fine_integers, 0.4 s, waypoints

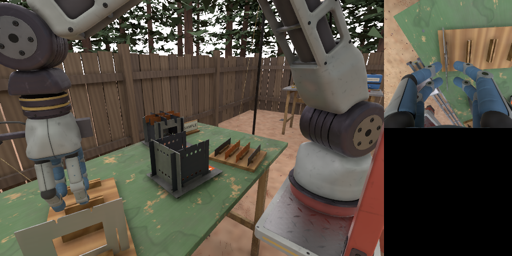R 630 479 196, 3 -2 -100, 92 -38 3, 22, tips 18 -19 146, 18 19 147, -18 19 147, -18 -19 147. Camera 274 558 414, 62 -72 -32, -76 -65 -2
63036,47873,19563,25852,17322,199,2153,1803,-1878,14637,1842,1875,14692,-1842,1860,14661,-1842,-1892,14650

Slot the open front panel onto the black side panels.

62809,48462,18032,25705,17581,227,2167,1801,-1819,14566,1842,1886,14688,-1842,1849,14666,-1842,-1824,14664
